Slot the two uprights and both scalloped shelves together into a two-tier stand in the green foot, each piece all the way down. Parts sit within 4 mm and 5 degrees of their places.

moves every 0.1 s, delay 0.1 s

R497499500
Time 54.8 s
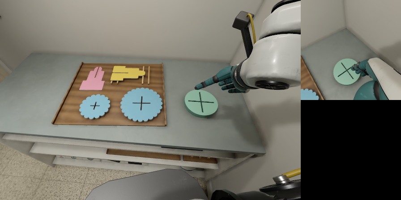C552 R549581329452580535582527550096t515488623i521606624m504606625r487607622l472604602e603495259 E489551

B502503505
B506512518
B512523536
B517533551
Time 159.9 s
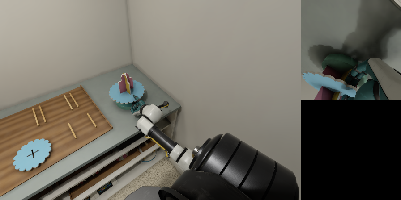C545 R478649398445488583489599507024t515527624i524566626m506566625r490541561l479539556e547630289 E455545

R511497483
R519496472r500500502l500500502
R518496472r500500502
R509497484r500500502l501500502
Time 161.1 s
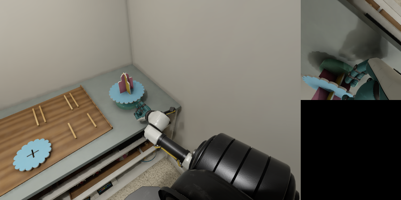C545 R485648388445488583489599507023t515527624i524566626m506566625r490541566l479539559e559629282 E455545

hold
hold
R505492499496503500500t500490500i500510500m500510500
R511484499492506499500
R515477499488508499500i500508500m500508500
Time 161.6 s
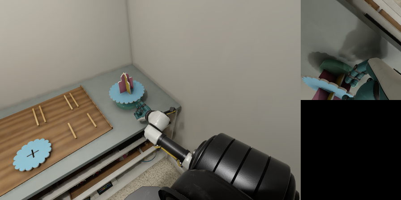C545 R486648388446489584489599506027t515525624i524568626m506568625r490541566l479539559e559628282 E455545

R516475499485510498500
R516474499484511498500
R515475499484512498500
R514477500485513497500
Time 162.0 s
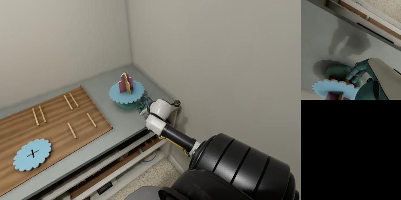C545 R493639388458508590491599487043t515518624i524576626m506576625r490541566l479539559e567621292 E455545

R514480501485513497500
R515483501485513497500
R516486500486514497500
R516490498486514497500
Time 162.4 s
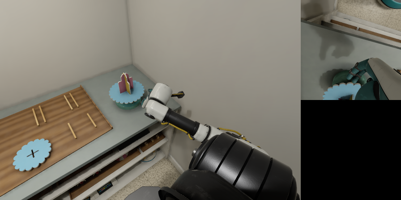C545 R500632388475529592490594468043t515517624i524576626m506576625r490541566l479539559e571612304 E455545

R516494497486514497500
R517499495486514497500
R517504493486514497500
R517510489485514497500
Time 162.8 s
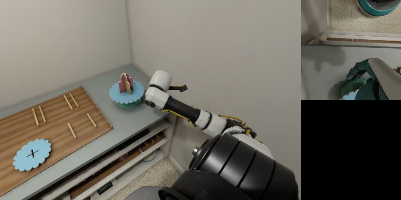C545 R508630387495548588486587452043t515517624i524576626m506576625r490541566l479539559e571606312 E455545

R516513487485513497500
R516518484486513497500
R516522482486512497500
R513521482487510497500
